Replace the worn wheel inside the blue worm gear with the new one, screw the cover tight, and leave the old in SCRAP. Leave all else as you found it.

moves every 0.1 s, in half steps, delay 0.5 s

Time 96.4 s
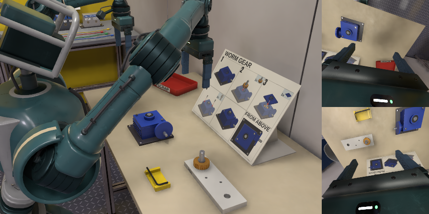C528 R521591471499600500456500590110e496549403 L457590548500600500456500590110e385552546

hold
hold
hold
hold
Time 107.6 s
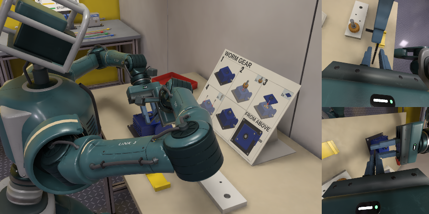C528 R491623472470571564471429564004e512576362 L488629475529571436409501459022e427605569

L479512619533502500500
Re508522500 L487512578521500501500e455492503
Re515544500 L495506530
Re518556499
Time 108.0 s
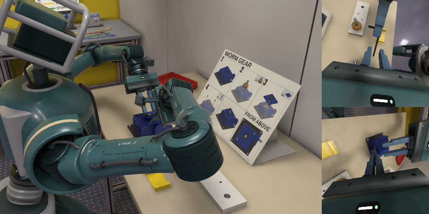C528 R491623472470570564471429564004e512576362 L485622484529573438409502459022e420603571

Re517554502
Re516554504
R498500500e514556507
Re513560511
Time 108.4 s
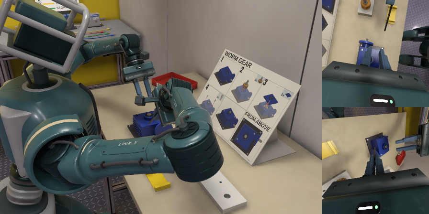C528 R491623473470571564471429564004e513578362 L481623505529584454409511461022e408601573

R500500500500498500500e512560514
R500500500e510558514
Re509558518 Le500498500
Re505560521
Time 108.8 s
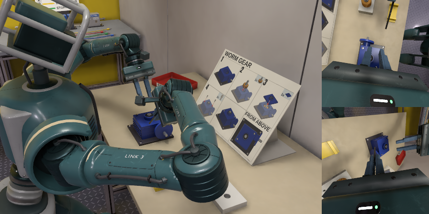C528 R491623472471571564471429564004e516589363 L481624506529584455409510461022e407600573

Re504564524
R496498507494510508500e506550531 L498502517504500499500
R486498526476540529500 L490510567516502500500
R478496543458566546500 L482516614529502501500
